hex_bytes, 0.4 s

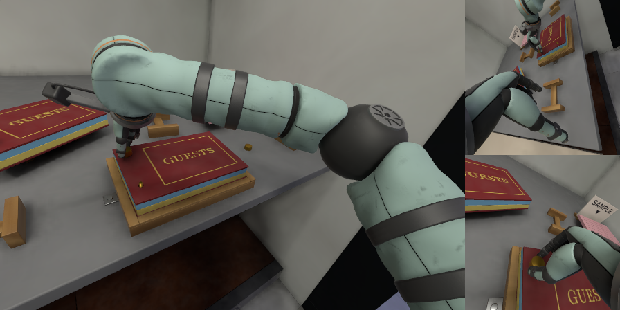R -178 244 349, -26 97 -2, -9 0 100, 9, tips 14 23 104, 13 53 105, 6 37 53. L -341 147 40, 0 100 0, -33 0 -94, 53, tips 13 6 105, 13 -85 105, 5 -36 63. Base. Head -22 12. Camera 320, 8 55 83, 99 -15 0

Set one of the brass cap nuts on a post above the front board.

7FA80B811800800800FFF80080080080080080080080080080080080080080080055D800800800800800800800800800800800800800800
